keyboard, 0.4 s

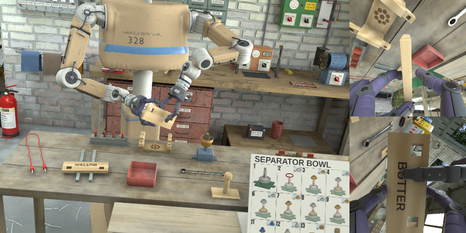R -19 603 1464, 77 10 -63, 37 -88 31, 63, tips 0 -42 146, 0 38 146. L 9 615 1479, -42 84 -35, 65 0 -76, 29, tips 0 22 146, 0 -24 146. Base. Camera 812, 3 38 92, 100 -9 0

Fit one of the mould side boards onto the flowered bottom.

R> x14 L> a3 f6 s3 x13 thumb 0 -6 0 index 0 5 0
